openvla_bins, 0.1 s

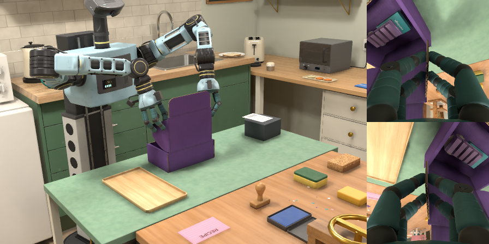R -85 18 1498, 34 93 16, 41 -30 86, 0, tips 19 -8 131, 19 5 131, -19 7 131, -19 -6 131. L 103 -34 1628, 8 100 -3, 99 -8 10, 0, tips 19 6 130, 19 -7 130, -19 -8 131, -19 5 131. Base. Camera 653, -4 -95 -31

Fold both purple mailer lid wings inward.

129 127 129 127 142 131 0 128 128 128 128 128 128 128 128 128 128 128 128 126 129 127 127 114 124 0 128 128 128 128 128 128 128 128 128 128 128 128 128 128 128
